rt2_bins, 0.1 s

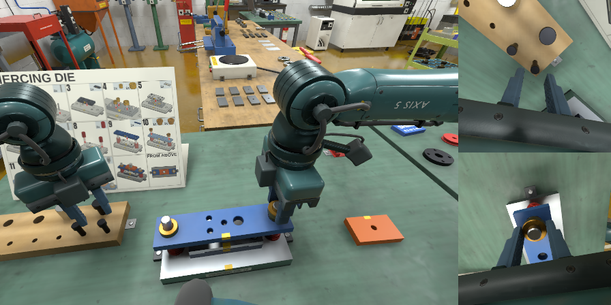R 317 -127 119, 1 0 -100, -100 -1 -1, 34. L 370 206 92, 1 1 -100, 49 -87 0, 31. Base. Head -8 40. Camera 114 -12 426, 76 -11 -64, -14 -99 0

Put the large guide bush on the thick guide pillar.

0 128 128 126 128 128 128 255 128 128 128 128 128 128 185 128 128 128 128 128
